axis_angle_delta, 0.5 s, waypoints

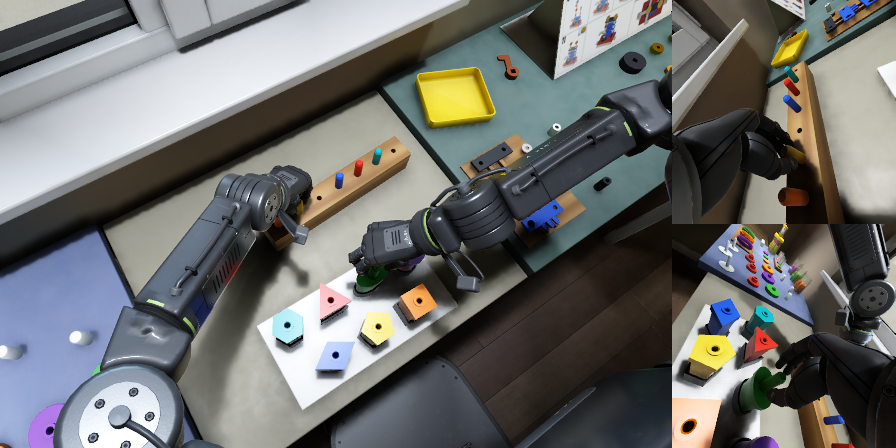R 403 -7 900, 2 5 -100, 50 87 5, 27, tips 12 19 105, 20 59 106, 5 59 105, -9 34 55, -18 33 50. L 584 34 851, 0 0 -100, -50 87 0, 8, tips 13 -28 105, 20 -52 106, 5 -46 105, -8 -35 51, -18 -34 46. Base. Camera 300 172 1535, 29 -24 -93, -54 -84 5

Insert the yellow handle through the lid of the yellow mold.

right position: 6.3 -3.4 4.6; rotation: -0.15 0.12 -0.98 5.1; gripper: 2.7; thumb: 0.0 0.0 0.0; middle: 0.0 0.0 0.0; little: 0.1 0.0 0.0
left position: 0.0 0.0 3.7; gripper: 0.0; thumb: 0.0 -0.4 -0.1; index: -0.1 0.3 -0.1; middle: 0.0 0.2 -0.1; ring: 0.0 0.0 0.0; little: 0.0 0.0 0.0
